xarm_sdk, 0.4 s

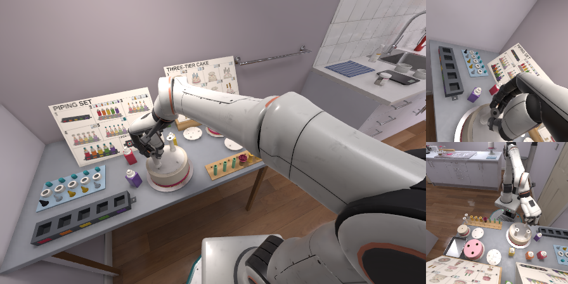R 420 355 1002, 0 0 -100, 47 88 0, 17, tips 21 47 176, 34 86 178, 9 86 177, -15 61 79, -31 59 72. Base. Camera 21 154 1459, 70 -3 -72, -5 -100 0
arm.set_servo_cartesian([419.6, 355.2, 1001.5, 179.8, 0.0, 151.8])
arm.set_gripper_position(109)
arm.move_thumb(21.5, 47.1, 175.9)
arm.move_index(34.0, 86.3, 177.8)
arm.move_middle(9.2, 85.5, 177.2)
arm.move_ring(-14.7, 61.1, 79.3)
arm.move_little(-31.3, 59.5, 72.1)
base.move(0.0, 0.0, 0.0)

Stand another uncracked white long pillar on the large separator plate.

arm.set_servo_cartesian([420.2, 354.9, 995.3, 181.0, -1.2, 151.7])
arm.set_gripper_position(16)
arm.move_thumb(23.1, 57.3, 172.9)
arm.move_index(32.7, 80.2, 175.8)
arm.move_middle(9.0, 81.6, 175.9)
arm.move_ring(-14.7, 60.9, 79.3)
arm.move_little(-30.3, 58.7, 72.8)
base.move(-0.1, 0.0, 0.0)
